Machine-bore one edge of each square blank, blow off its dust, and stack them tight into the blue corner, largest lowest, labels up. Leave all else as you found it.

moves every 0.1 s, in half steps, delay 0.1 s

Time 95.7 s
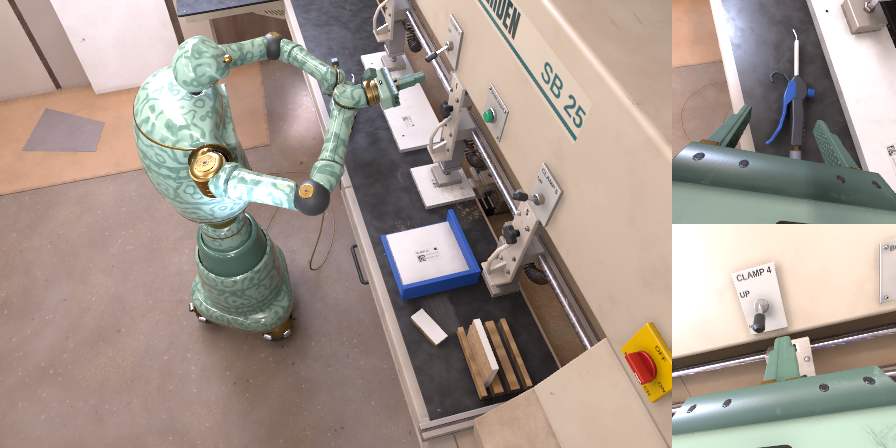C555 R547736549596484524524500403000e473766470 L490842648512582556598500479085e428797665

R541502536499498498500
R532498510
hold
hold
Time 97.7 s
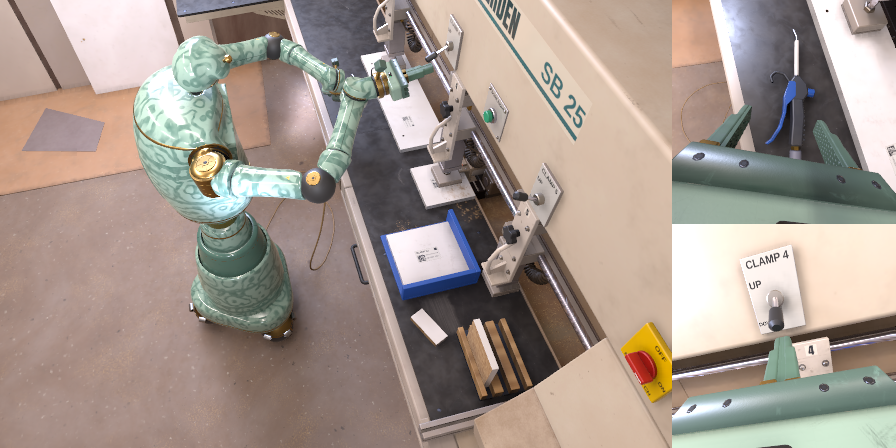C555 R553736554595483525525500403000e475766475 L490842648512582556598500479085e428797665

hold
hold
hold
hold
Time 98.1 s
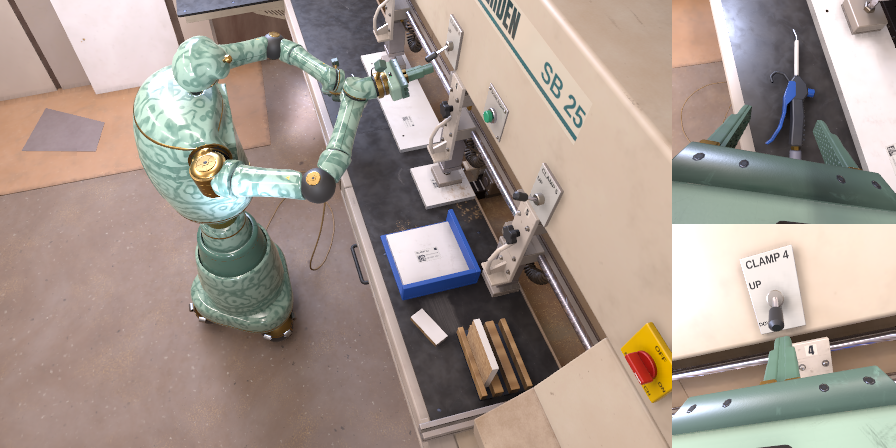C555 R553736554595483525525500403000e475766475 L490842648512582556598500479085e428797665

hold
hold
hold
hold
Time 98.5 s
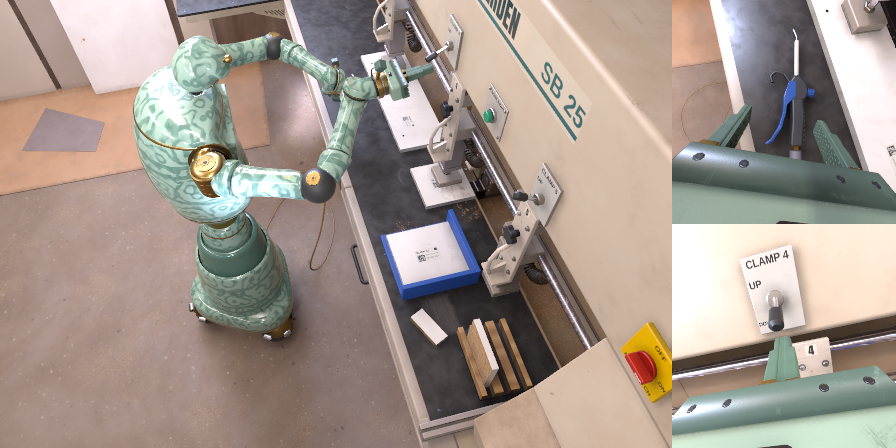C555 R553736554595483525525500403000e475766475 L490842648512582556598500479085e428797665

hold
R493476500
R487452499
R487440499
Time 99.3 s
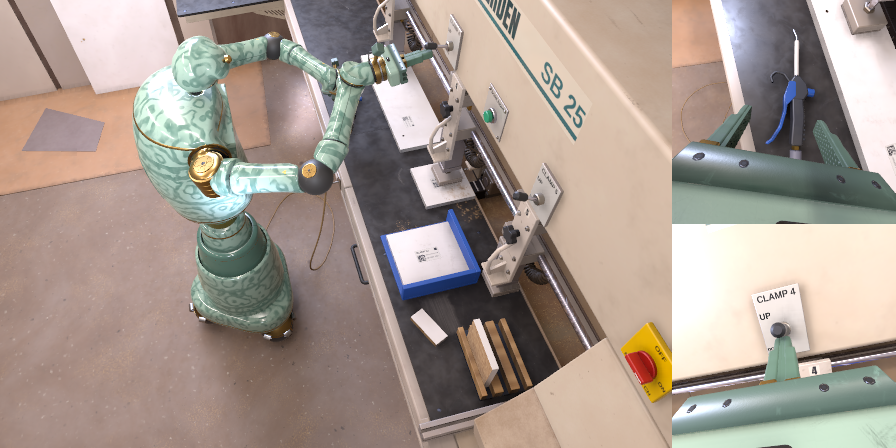C555 R552721553596483524525499403000e474758478 L490841648512582556598500479085e428797664

hold
R501494502502500499500
hold
hold
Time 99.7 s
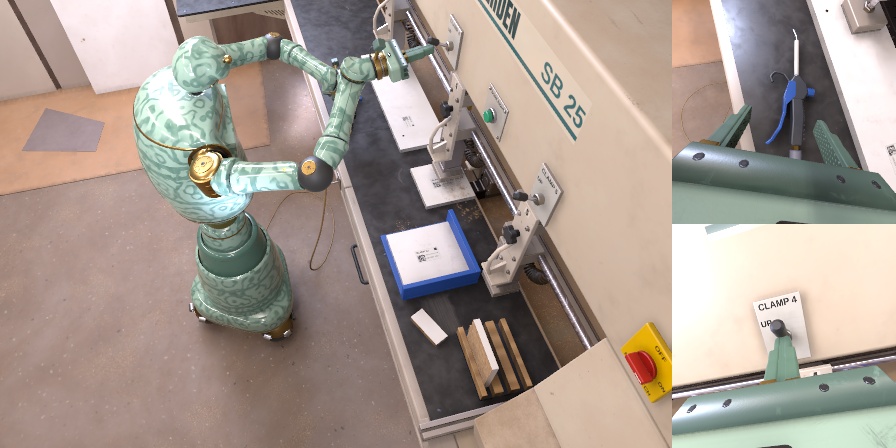C555 R552720553596484524524500403000e474757478 L490842648512582556598500479085e428797665

R462514493e495502477
R429538485503500501500
R440576490510500513500
R476604499520502528500
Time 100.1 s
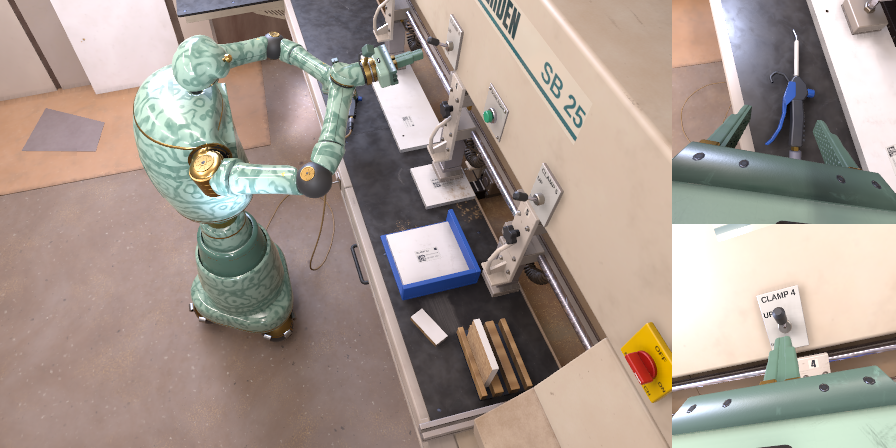C555 R543725552596484524525502403000e473758473 L490842648512582556598500479085e428797664

R503620512525502536500
R511622517528502537500
R510618515527504535500
R509620511526508533500
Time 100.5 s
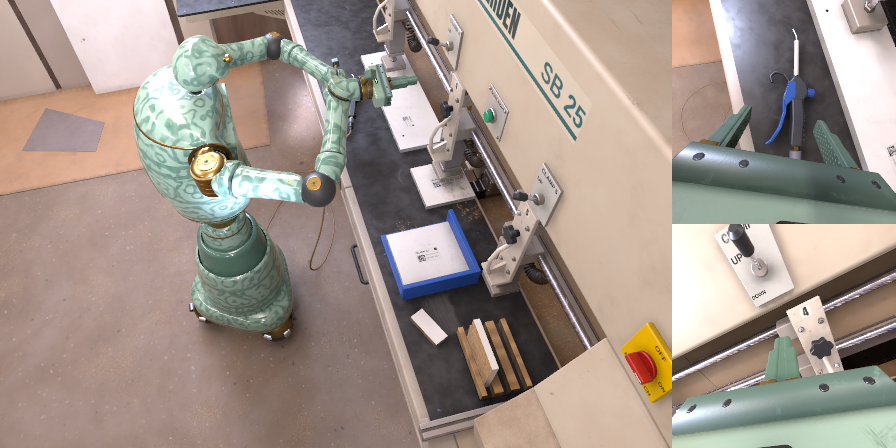C555 R543750554598504522520525405000e475768474 L490842648512582556598500479085e428797664

R511618510526508533500e506544517
R512618511526510533500e504542514
R513616509525510532500
R513618509523512533500
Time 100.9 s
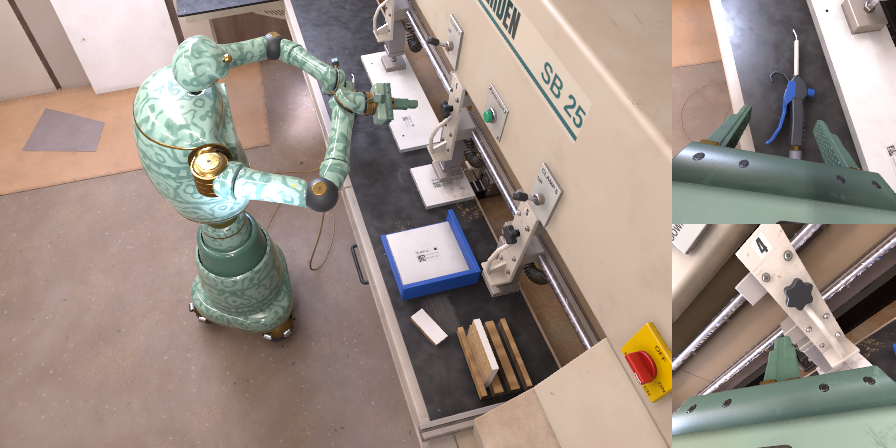C555 R546778556595526518503548412000e476781478 L490842648512582556598500479085e428797664

R511616507525514532500
R513614506525514532500
R513616506524516530500
R514616503524518530500
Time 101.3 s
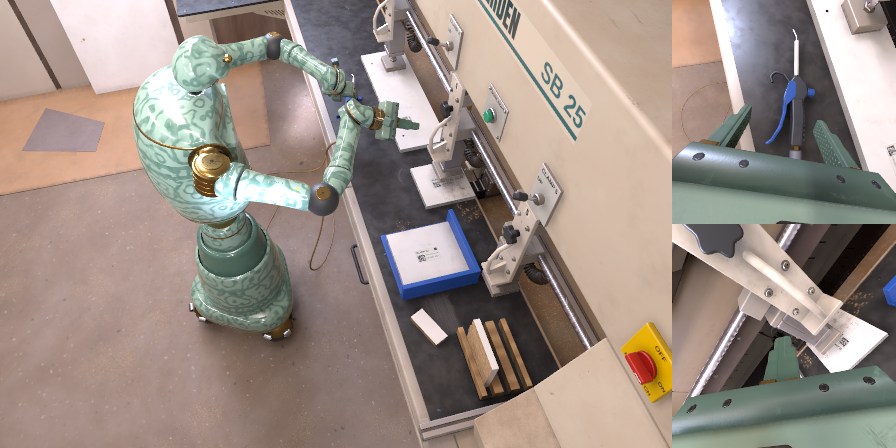C555 R549802558588544514482561423000e476791483 L490842648512582556598500479085e428797664

R515616502526520531500
R516614499526522531500
R517614497526524531500e494532528
R518612496528524530500
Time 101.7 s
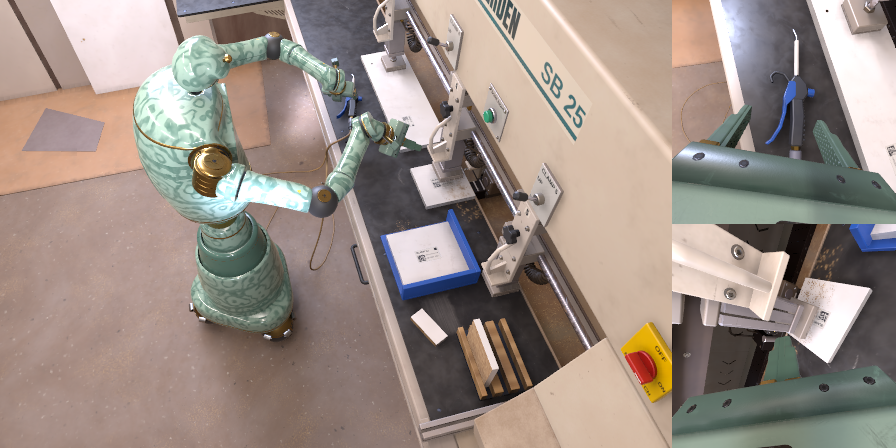C555 R552824558580559511460567437000e475798487 L490842648512582556598500479085e428797664

R524610490531528530500
R529606486534530531500
R543590478537530529500
R553570472539528525500
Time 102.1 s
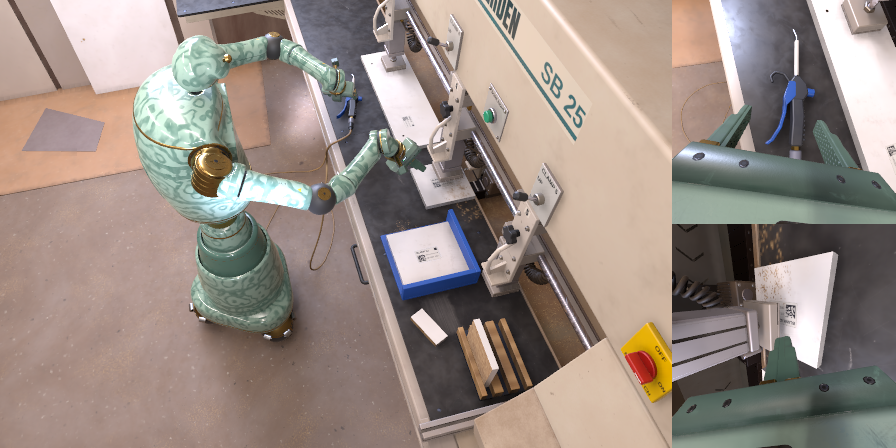C555 R558847556567573511434566464000e474804494 L490842648512582556598500479085e428797664

R538538478527518514500
R515510490
R502496499502500499500
hold
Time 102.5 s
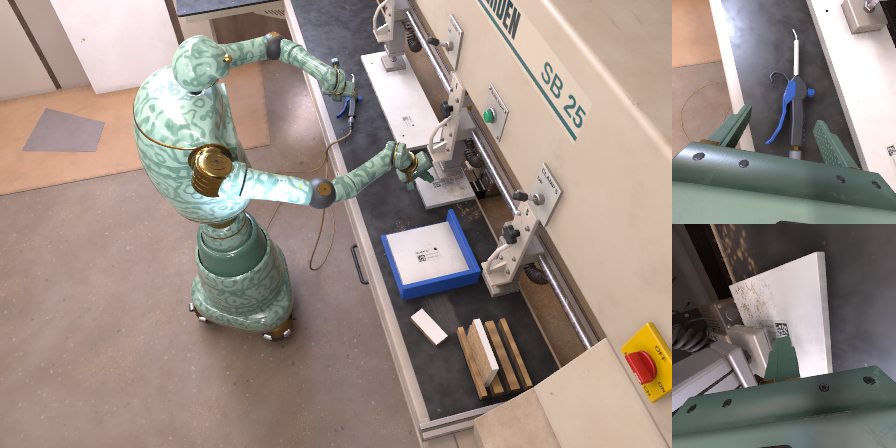C555 R565854553562577516425564482000e473805500 L490842648512582556598500479085e428797664

R500498500 L502504499502498499500
R504508500 L520526494513490499500
R508518502 L536550489522482498497
R511522503 L539562490524482497500
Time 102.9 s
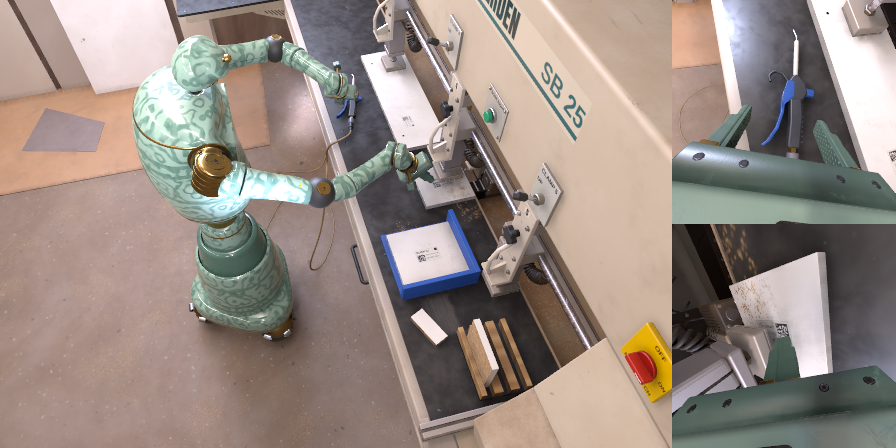C555 R565855553562577516426564481000e473805501 L493845647510578561599500484085e430798662

R507520500 L529562498520486497496
R483512496 L515558505512494497500
R459504490 L504552510
R433504480 L500532507
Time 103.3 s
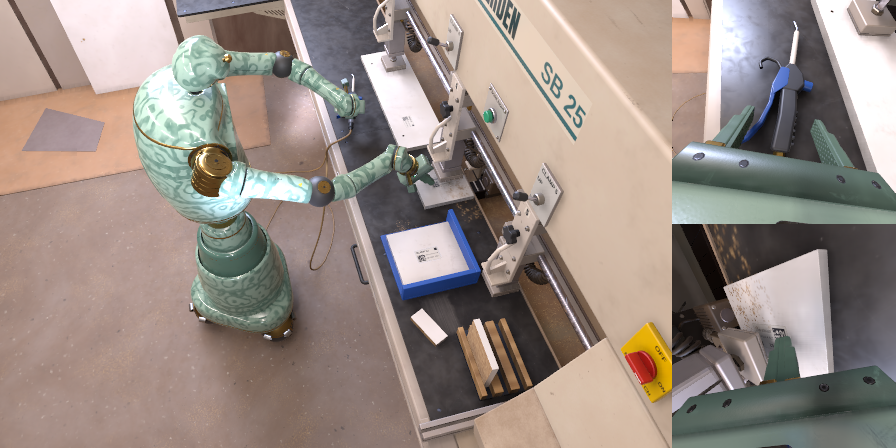C555 R563858552563576516426565482000e472808499 L498859647505571571600500493078e436807648

R417504476 L499510503499500498460
R409504475e477526411 L500498500499500498460
R407504476 L500500500500500500490
R406504478 L500500500500500500490
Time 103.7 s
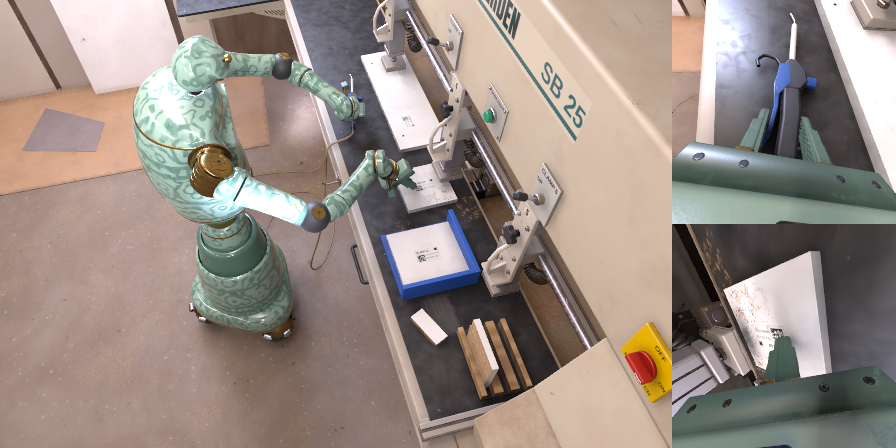C555 R545858547563576516426565482000e467814480 L498860648506571571600500492042e436807648

R408504477 L500500500500500500490
R408504477 L498502501500500500490
R405504477 L498502501500500500490
R408504477 L498502501500500500490
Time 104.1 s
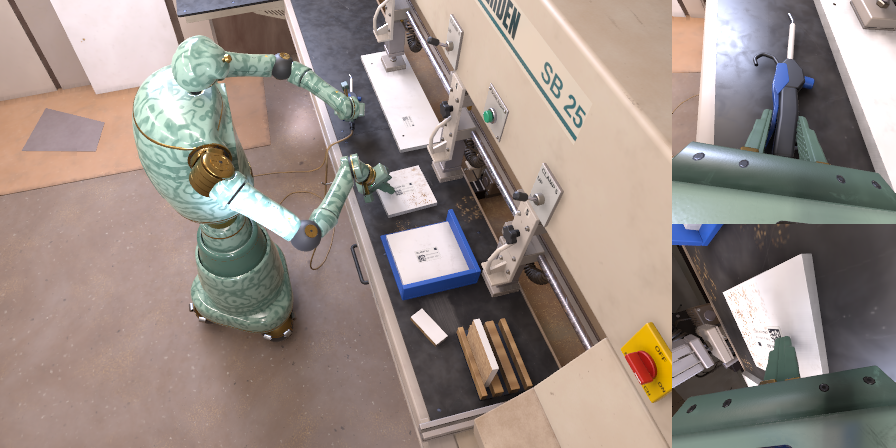C555 R526858543563576516426565482000e461817468 L498860648506571571600500492033e436807648

R408504477 L498496501
R408504477 L496470500500498500500
R414500479 L493442500499500498500
R447488486 L486436497495512503500
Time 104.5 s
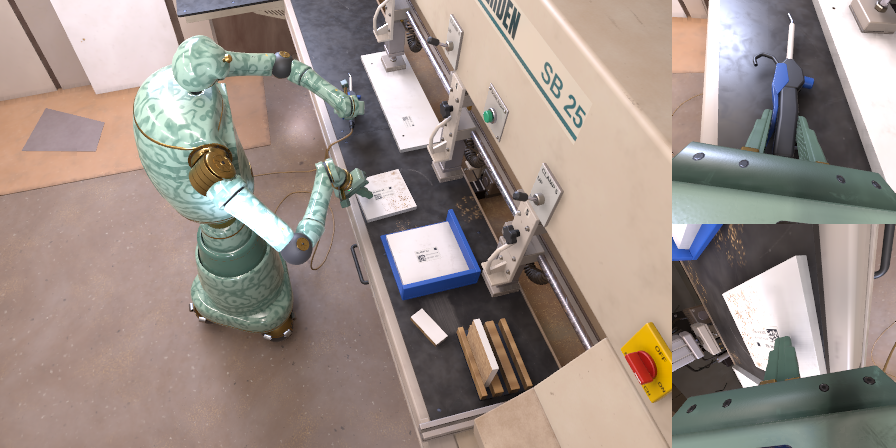C555 R510858539563576516426565482000e456819461 L498857648506571570600500492033e436806649

R489474497e508486495 L481450496490524506500
R528476506 L475466497486536508500
R545486512 L469478496486540511500
R534494509 L479488497491528508500
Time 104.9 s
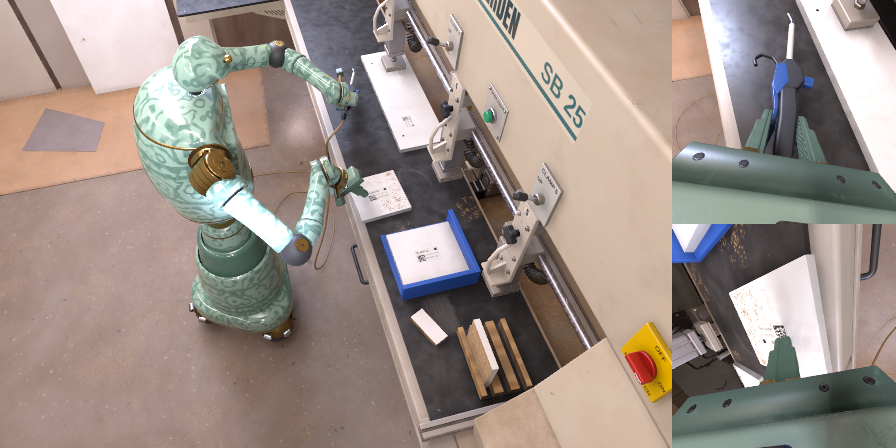C555 R509855539562577516425564481000e456817459 L493848647516576563596503472033e431802659

L492494498
R501498497
L499496498
hold
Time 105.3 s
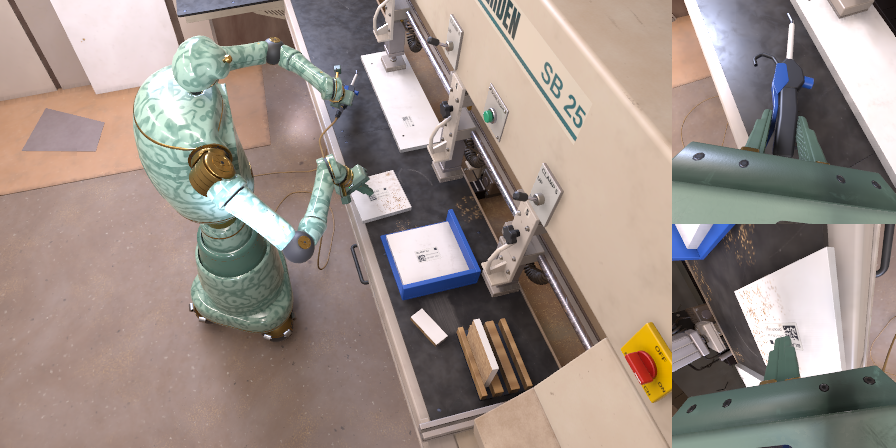C555 R513854539562577516425564481000e458817461 L492847646519579559593504464033e428802663

hold
hold
R507504503 L482490494494520506500
R513508506 L464482492487542510500
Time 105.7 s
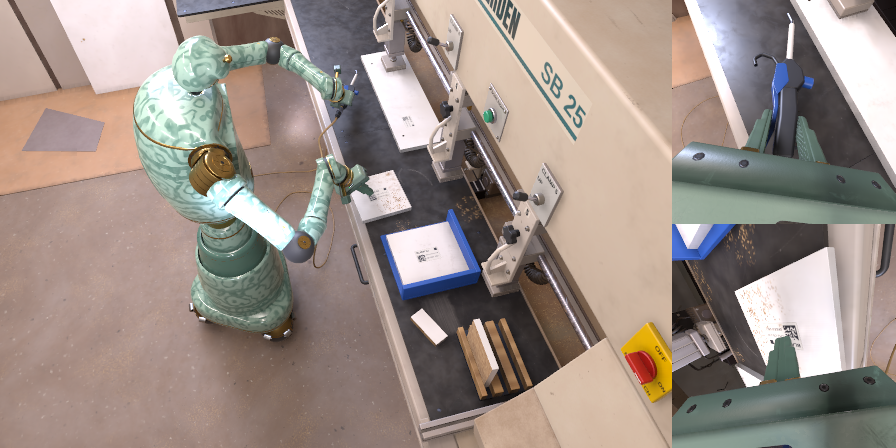C555 R513855539562577516425564482000e458817461 L491847646520580557591505460033e426802665

R514510508 L453476489484552512500
R514510508 L450476484487552513500
R518510506 L450476480488554515500
R518510506 L450474477490556514500
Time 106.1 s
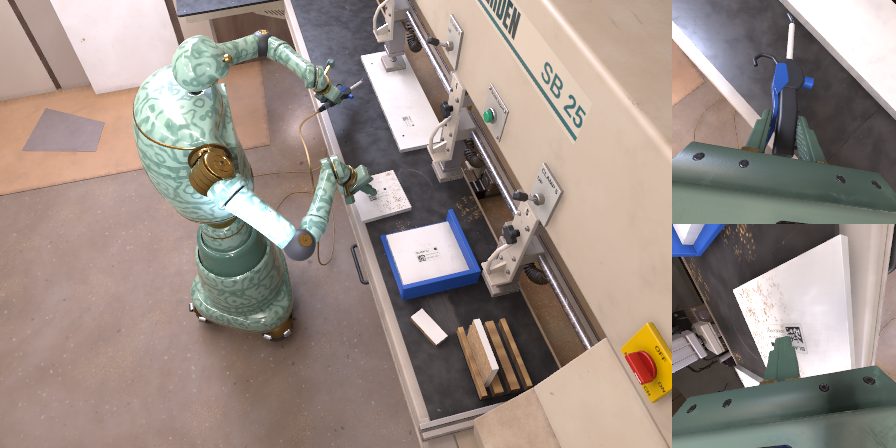C555 R516857541562577516425564481000e459817463 L482843643531586541573507432033e417801673

R516510507 L449474475489556512500
R510508505 L450476472489556512500
R490504499 L456478471489556512500
R463504490 L459480469489556512500
